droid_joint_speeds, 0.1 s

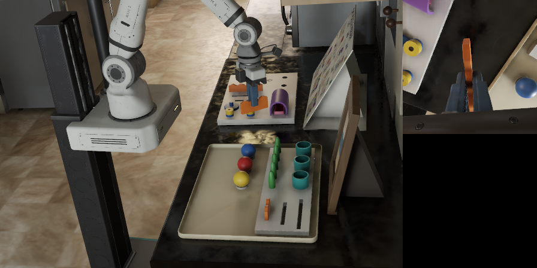R joints 5 16 121 -1 42 -42, 483 -36 121, 0 -1 -100, 61 -79 1, 7. Torso joints 563. Base. Camera 870 -1665 939, -29 83 -48, 96 27 -11

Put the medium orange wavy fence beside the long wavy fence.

[-0.53, -0.14, 0.22, 0.06, -0.06, 1.04, 1.00, 0.000, 0.000, 0.000, 0.00]
